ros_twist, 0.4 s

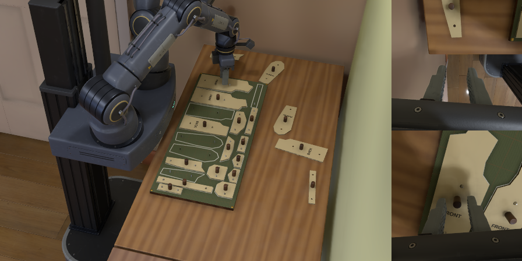R 299 286 40, 1 0 -100, 40 -92 0, 30. L 181 459 146, 0 0 -100, -9 -100 0, 30. Base. Camera 612 -1298 1294, -19 71 -68, 97 26 0

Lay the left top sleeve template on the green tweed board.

right_twist: {linear: {x: 0.084, y: -0.044, z: 0.072}, angular: {x: 0.01, y: -0.05, z: -0.21}}
right_gripper: {position: 0.030}
left_twist: {linear: {x: 0.000, y: 0.000, z: 0.000}, angular: {x: 0.00, y: 0.00, z: 0.00}}
left_gripper: {position: 0.030}
cmd_vel: {linear: {x: 0.000, y: 0.000}, angular: {z: 0.000}}
